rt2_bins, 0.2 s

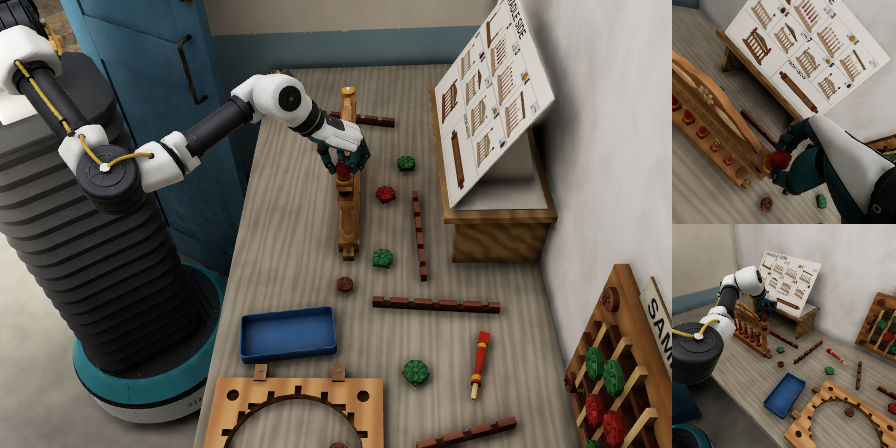R 459 -540 246, -1 -1 -100, 93 -37 0, 25, tips 16 26 124, 25 65 126, 6 65 126, -10 40 61, -21 39 55. Base. Camera 12 -1303 1024, 33 60 -73, 84 -54 -6

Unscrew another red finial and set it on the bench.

0 128 128 129 128 130 184 228 128 128 128 128 128 128 128 128 128 128 128 128 128 128 128 128 128 128
